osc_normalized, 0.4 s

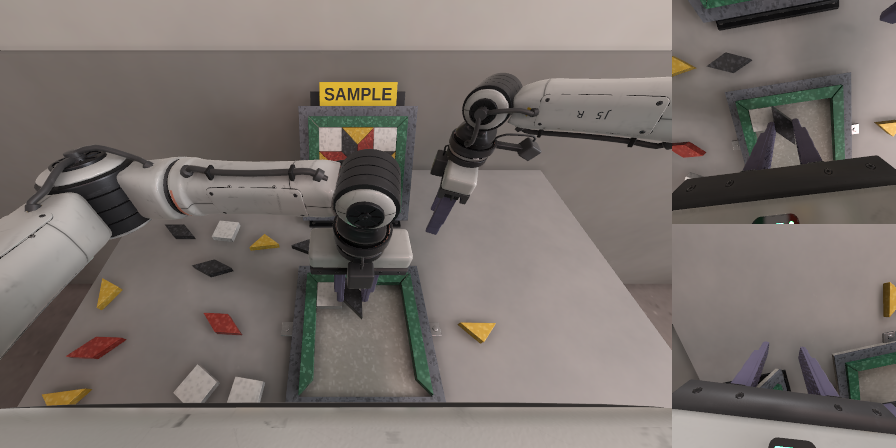R 500 -220 55, 0 0 -100, -93 38 0, 56. L 324 -30 58, 0 1 -100, -1 -100 -1, 32. Base. Head 0 53. Camera 145 0 496, 61 0 -79, 0 -100 0

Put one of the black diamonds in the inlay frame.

[0.000, 0.000, 0.000, 0.000, 0.000, 0.000, 0.13, -0.037, -0.010, -0.041, 0.000, 0.000, 0.014, 0.65, 0.000, 0.000, 0.000, 0.000, 0.000]
